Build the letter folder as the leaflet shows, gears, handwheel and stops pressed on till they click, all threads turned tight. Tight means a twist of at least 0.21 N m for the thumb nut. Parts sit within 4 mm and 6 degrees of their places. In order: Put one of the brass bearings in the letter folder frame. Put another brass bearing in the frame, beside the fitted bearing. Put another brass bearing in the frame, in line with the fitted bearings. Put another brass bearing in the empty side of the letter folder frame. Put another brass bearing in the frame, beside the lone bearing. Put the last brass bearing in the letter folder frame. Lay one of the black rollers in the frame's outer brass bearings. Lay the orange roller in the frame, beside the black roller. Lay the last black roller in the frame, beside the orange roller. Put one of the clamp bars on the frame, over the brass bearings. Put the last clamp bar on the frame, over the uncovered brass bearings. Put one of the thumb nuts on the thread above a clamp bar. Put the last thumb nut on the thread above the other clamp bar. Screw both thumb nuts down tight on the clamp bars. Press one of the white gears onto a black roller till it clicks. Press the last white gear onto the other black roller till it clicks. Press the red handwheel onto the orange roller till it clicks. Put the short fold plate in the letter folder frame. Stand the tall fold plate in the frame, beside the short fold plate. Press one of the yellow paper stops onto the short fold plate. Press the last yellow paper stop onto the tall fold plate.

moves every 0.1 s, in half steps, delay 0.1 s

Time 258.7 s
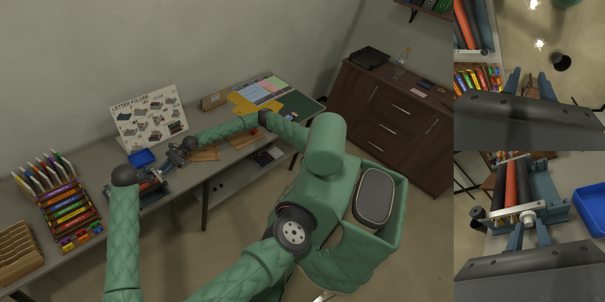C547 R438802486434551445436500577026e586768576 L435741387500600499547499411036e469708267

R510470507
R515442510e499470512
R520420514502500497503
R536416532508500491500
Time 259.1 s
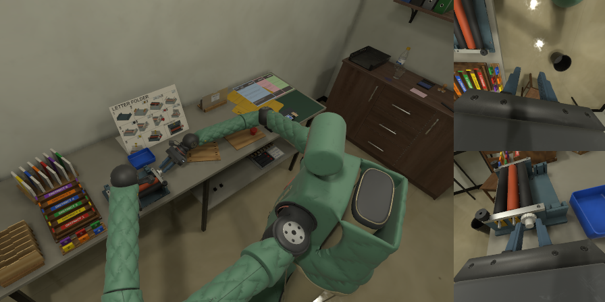C547 R440794487434551445436500577026e587762579 L434741387501600499547499412036e469708267

R556434553515498486500
R574456573519498484500
R582478578521498480500e556446531
R587494585522498479500e560446529
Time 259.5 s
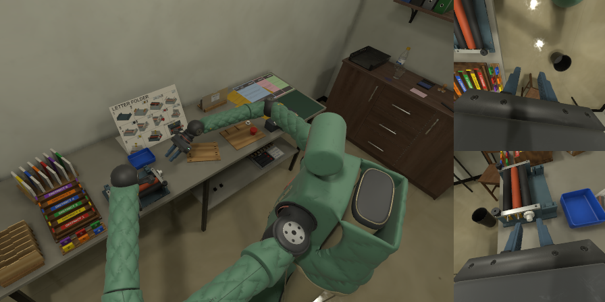C547 R454782501441565452435498576029e598749586 L434741387501600499547499412036e469708267

R586502584524498480500
R587506585522498479500
R587506585522498479500
R586506584522498479500
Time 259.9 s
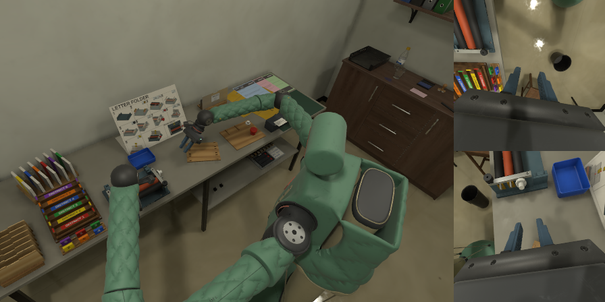C547 R469783516451578461434496575029e613740591 L434741386500600499547499412036e469708267

R589506586523498477500e553464512
R589504586523498477500e554464510
R586504586522498479500e553470508
R590504589522498479500e553474505
